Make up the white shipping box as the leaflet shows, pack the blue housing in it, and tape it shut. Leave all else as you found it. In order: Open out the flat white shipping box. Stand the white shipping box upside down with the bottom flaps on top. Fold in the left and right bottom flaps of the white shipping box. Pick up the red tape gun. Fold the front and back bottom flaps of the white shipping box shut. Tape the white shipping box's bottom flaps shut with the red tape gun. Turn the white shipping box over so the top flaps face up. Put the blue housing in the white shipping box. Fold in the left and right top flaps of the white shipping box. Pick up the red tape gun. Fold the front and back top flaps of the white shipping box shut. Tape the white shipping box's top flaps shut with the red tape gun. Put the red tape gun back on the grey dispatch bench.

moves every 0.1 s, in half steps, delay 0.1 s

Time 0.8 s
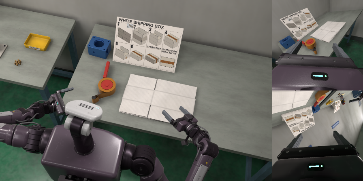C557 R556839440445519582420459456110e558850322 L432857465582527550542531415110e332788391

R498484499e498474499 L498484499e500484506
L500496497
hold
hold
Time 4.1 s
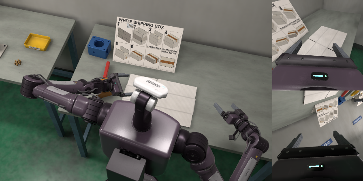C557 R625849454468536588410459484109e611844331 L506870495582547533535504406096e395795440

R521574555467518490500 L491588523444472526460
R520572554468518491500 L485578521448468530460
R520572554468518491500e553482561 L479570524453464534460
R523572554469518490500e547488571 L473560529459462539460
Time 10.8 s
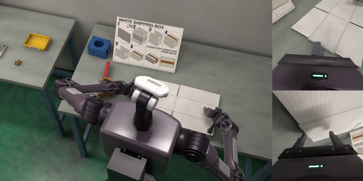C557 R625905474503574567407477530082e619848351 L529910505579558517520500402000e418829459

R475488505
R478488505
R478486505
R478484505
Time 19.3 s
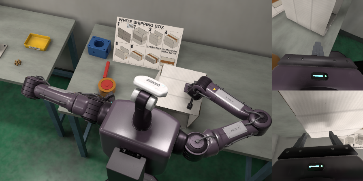C557 R593858484518577561404500528080e639794397 L498892470580557516520500402000e394795439

hold
R507500495500500500513 L502500501497496497531
R545506484 L511498518478482489500
R586514470502502501523 L522496532457466479540
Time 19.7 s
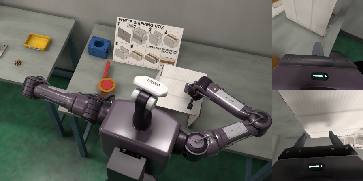C557 R594858484518577561404500528080e640794392 L498892470581556516523495403000e395797439

R595514468507502511500 L530494539450460476540
R581512472512504523526 L530494539447462473540
R552508482519508542500 L529494540445464472540
R526506491524510558504 L526496543445464472540
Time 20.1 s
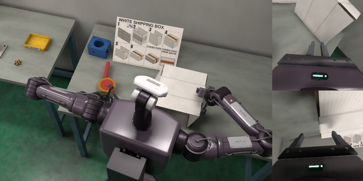C557 R613862478510575565406486531106e644797365 L505891479586547520543453423035e397804443

R514506496523510562500 L525496542444466470540
R511510496520510567500 L523498541442468472540
R508514497515508568500 L525496542444470470539
R504516495513504569500 L527496542442472469500
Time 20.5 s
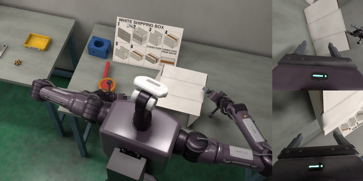C557 R617864477482562576428439532110e642798352 L511890489590536525543418463093e400813446

R498520496508500570500 L526494540441474468500
R493520496506498570500 L524494539441476468500
R487520497501496569500e507518538 L523496538445480469500
R486524498497494568500 L521496534451484474500
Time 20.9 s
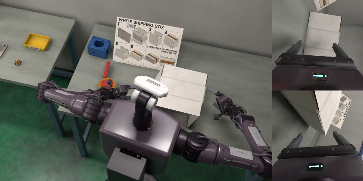C557 R616868477454540579470409529110e642801356 L517889499593525528522403512110e404821448

R484532500495492561500 L513496522467488483500
R480548499494490550500 L505498510484494491500
R479566500498494527500
R480578502499498507500
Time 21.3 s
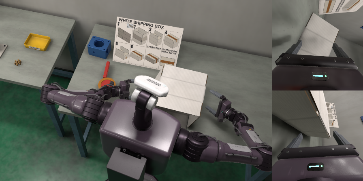C557 R613878477436520574508406533110e642812367 L519889503593520530510406533110e406824449

R486558501
R492526501
R496508499
hold
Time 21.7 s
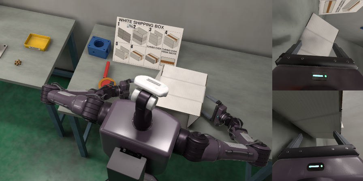C557 R611889478435520574509406533110e641817371 L519889503593520530510406533110e406824448

hold
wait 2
L497498500
R497498500
hold
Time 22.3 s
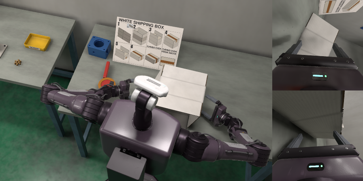C557 R611889478436520574509406533110e641817371 L519889504593520530510406533110e406824448

hold
hold
R479500506 L522500493e512510510
R460500510 L543500487e520518514
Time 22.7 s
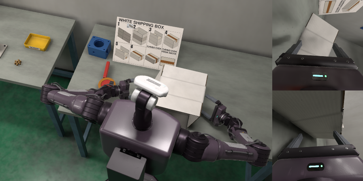C557 R609889478436520574509406533110e641817372 L521889503593520530510406533110e407825449

R458500512 L544498485
R465498510 L536498486
R474498506 L528498489
R479498503 L521498491
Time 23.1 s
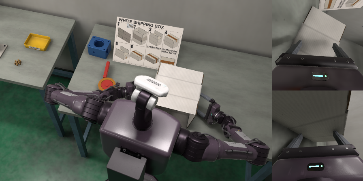C557 R601889481436520574509406533110e640818373 L530889501593520530510406533110e410828451

R482498503 L516498493
R482494503499500502500 L514494493497500500500
R479468500485500505500 L500468494485500503500
R471442497471498509500 L488442490471500507500
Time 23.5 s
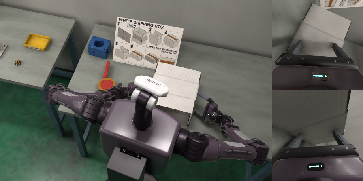C557 R598886482436522573511408538110e641816372 L531886500593523529511408538110e410827451

R467438496467498511500 L483436489467500508500
R465448494465498510500 L482448490464500509500
R466456497464496511500 L484456491464500509500
R469462500466496513500 L485462493464500509500
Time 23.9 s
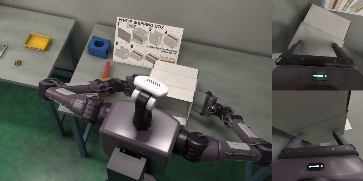C557 R593875481434537565517422561110e643807369 L526875499590537522517423561110e403815450

R469466497464498511500e504476520 L485464493464502509500
R469468497464498511500e503480524 L484468491464502509500
R467476496464498511500 L483474489465500507500
R467480496464498511500 L485478490465500507500
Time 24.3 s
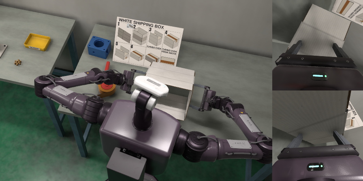C557 R589869480430548553522443579110e643803371 L521869498587548511522444580110e401809450

R467482498466496513500 L484482491464500509500
R467484498466498513500 L485482493462500507500
R469484497465498510500 L487484491464500506500
R469484497465498510500 L485484490465500507500
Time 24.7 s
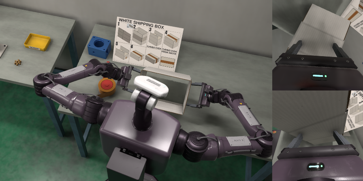C557 R584866479426555539524469592110e643801379 L516866497583555497524469592110e402807451

R469494497464498511500 L485492490464500509500
R469502497466498513500 L485502493462500507500
R469506497466498513500 L487508491464500506500
R469508497464498511500 L485510490464498509500
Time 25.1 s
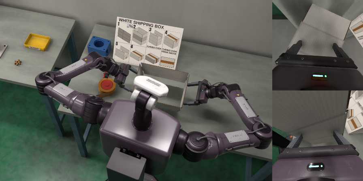C557 R579867479422558522525497597110e641801388 L511867496579558481525497597110e404809454

R467512496464500511500 L485510490464500509500e525510526
R467516496465500510500 L485514490465500507500
R470524495465498510500 L485524490465498507500
R471530497467500511500 L487530491467498508500
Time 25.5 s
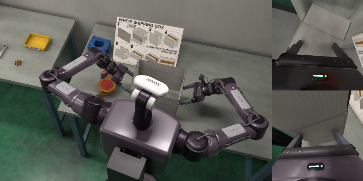C557 R574871478418557506524525594110e637803400 L506871495575556466524525594110e409811459

R479526497479500509500 L495526493478500505500
R490518497 L502518494
R502508491 L495508496
R512502489 L484502497
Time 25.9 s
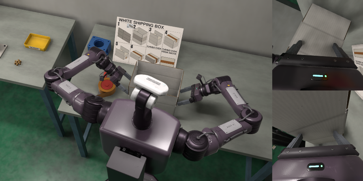C557 R572875478416554501523534591110e635805404 L504875495574554460523535591110e411813461

R514500493 L486500498500498500500
hold
hold
hold
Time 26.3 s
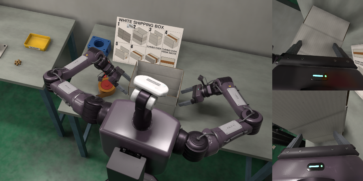C557 R574875478416554501523534591110e635805403 L503875495575554461523535591110e411813461

L500498497
hold
R501498496
R502498494 L501498496
hold
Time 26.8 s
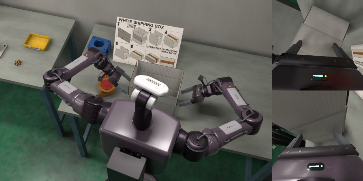C557 R574875477416554501523534591110e635804403 L503875495575554461523535591110e411813461

L500498497
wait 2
R517470480498506509500e514492478 L483468514518504481500
R533438465496510520500e523488446 L467438530535506462500
R526420457496512526500e526494435 L474422530543506455500
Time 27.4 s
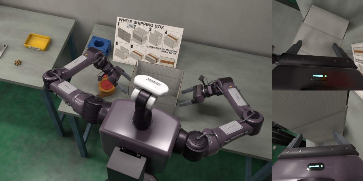C557 R577871475413550503524537590110e639803396 L500871498579550464527523593110e406810457

R509416458496512526500e522500434 L489416528546504458500
R494416464495510525500 L507412529548502459500
R483418470495508525500 L518414528547500461500
R480420475495508525500 L522420527545496465500
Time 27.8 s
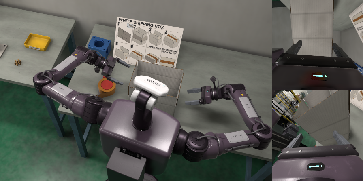C557 R578852467406533509524544587110e643803381 L499852505591533477531480593110e400804450

R481428476495508522500 L519428521542494470500
R487450481498504514500 L511450512527496481500
R493476489501502508500 L505474504513498490500
R498492496 L503492503
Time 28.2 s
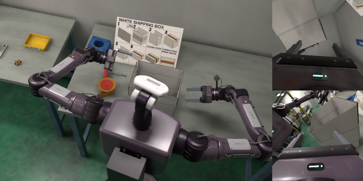C557 R575839462403521513522549584110e643805372 L502839509597521487522451584110e398801447

hold
R498498499500500500500
hold
hold
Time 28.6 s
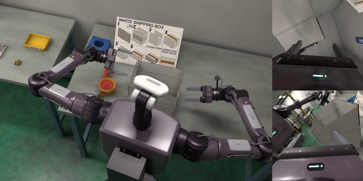C557 R575839463403520513521550584110e643805372 L502839510597520487522450584110e398802447

hold
R478500505 L526498491
R456500512 L554500486
R447504513 L561508484
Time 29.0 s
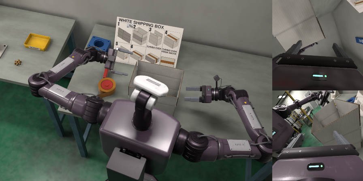C557 R571839463403520513521550584110e643806374 L506839509597520487522450584110e400804448

R448510511 L554520486
R455518509 L544532485
R461528506 L536544486
R466540506e495512527 L525554490
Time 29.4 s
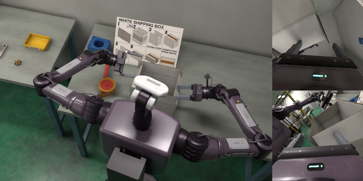C557 R561841466403520514522549585109e642810378 L517843506597520487522450584109e403810452

R475550505 L511556496
R485548503 L501554498
R493546499496500499492 L496546499502500501492
R500542497 L492528501
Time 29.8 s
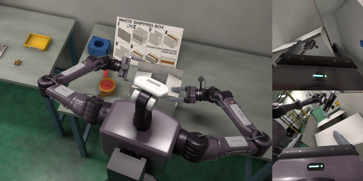C557 R556850467403519513520548585109e641813382 L521853505597519487521451585109e406815454

R505540497494502498483 L493518499503500503483
R507530501 L491518498
R506522502494502498485 L491520495505500504474
R505518504 L491518495506500502500
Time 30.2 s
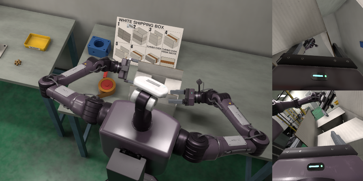C557 R556855468403519513521547586086e640814384 L521855504597519487521452585092e406815454

R506516505493502499491 L492520494504500501489
R506516508 L492520491
R506518508493500499490 L492518491503500503491
R506518508 L492520488
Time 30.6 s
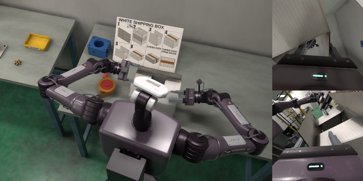C557 R556856469403519513521548585069e640814386 L520856503597519487521451584068e405814453

R506518508496502499491 L491520489500500503491
R507518511 L490520487
R507518511496502499490 L490522487499500502490
R507520511 L490522484
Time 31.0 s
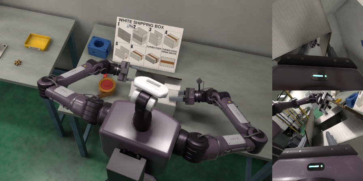C557 R557857471403518513520549585052e639815387 L520856502597519487521449584052e404814452

R508520512497502497491 L492520485499500504490
R508520512 L491522482
R508518512498504496490 L491520482497502503490
R510520513 L493522481
